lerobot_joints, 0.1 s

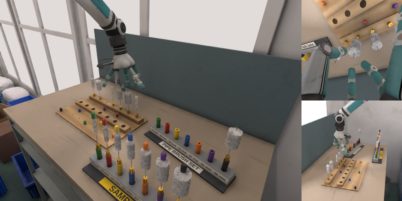R joints -26 49 80 -15 52 11, 652 230 178, 8 -19 -98, 91 41 0, 43, tips 0 -30 147, 113 -36 129, 18 24 147, -17 24 147, -111 -36 131. Torso joints 841. Base. Camera 288 -454 517, 52 71 -47, 81 -58 2
{"j1.pos": -25.8, "j2.pos": 49.1, "j3.pos": 79.7, "j4.pos": -15.1, "j5.pos": 52.4, "j6.pos": 10.7, "grip.pos": 27, "thumb_x.pos": 0.0, "thumb_y.pos": -29.7, "thumb_z.pos": 146.7, "index_x.pos": 112.7, "index_y.pos": -36.3, "index_z.pos": 129.0, "middle_x.pos": 17.6, "middle_y.pos": 24.0, "middle_z.pos": 146.7, "ring_x.pos": -17.4, "ring_y.pos": 24.0, "ring_z.pos": 147.0, "little_x.pos": -111.1, "little_y.pos": -35.9, "little_z.pos": 130.9, "t1.pos": 840.7, "forward.pos": 0.0, "left.pos": 0.0, "turn_left.pos": 0.0}

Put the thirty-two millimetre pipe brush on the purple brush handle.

{"j1.pos": -25.9, "j2.pos": 49.3, "j3.pos": 79.7, "j4.pos": -15.1, "j5.pos": 52.2, "j6.pos": 10.8, "grip.pos": 27, "thumb_x.pos": 0.0, "thumb_y.pos": -29.9, "thumb_z.pos": 146.8, "index_x.pos": 113.2, "index_y.pos": -36.2, "index_z.pos": 128.7, "middle_x.pos": 17.7, "middle_y.pos": 24.1, "middle_z.pos": 146.8, "ring_x.pos": -17.3, "ring_y.pos": 24.0, "ring_z.pos": 147.1, "little_x.pos": -113.0, "little_y.pos": -36.3, "little_z.pos": 128.9, "t1.pos": 840.6, "forward.pos": 0.0, "left.pos": 0.0, "turn_left.pos": 0.0}
